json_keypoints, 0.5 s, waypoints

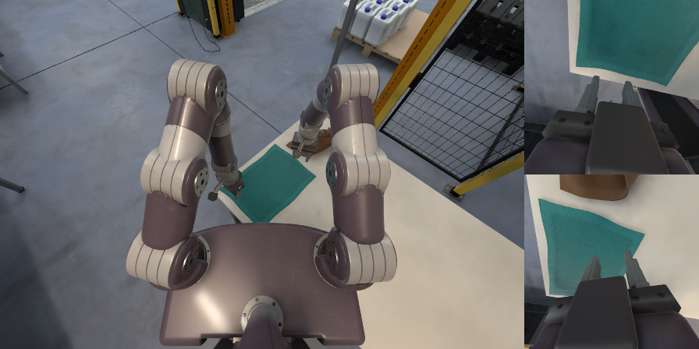R 485 -164 922, -1 0 -100, -29 -96 1, 45. L 335 113 904, 1 0 -100, -68 -73 -1, 44. Base. Head 0 62. Camera 8 0 1666, 47 0 -88, 0 -100 0
{"right": {"points": [486.3, -163.8, 1042.2, 494.3, -133.3, 921.9, 475.4, -195.5, 922.5]}, "left": {"points": [333.9, 112.9, 1023.9, 313.3, 89.9, 903.6, 356.8, 137.0, 904.2]}, "base": [0.0, 0.0, 0.000], "head": [-0.001, 1.084]}

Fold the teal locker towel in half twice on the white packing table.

{"right": {"points": [520.1, -148.7, 975.0, 540.9, -124.6, 854.8, 497.8, -173.2, 855.2]}, "left": {"points": [321.6, 75.3, 969.9, 299.7, 52.9, 849.7, 345.3, 98.0, 850.1]}}
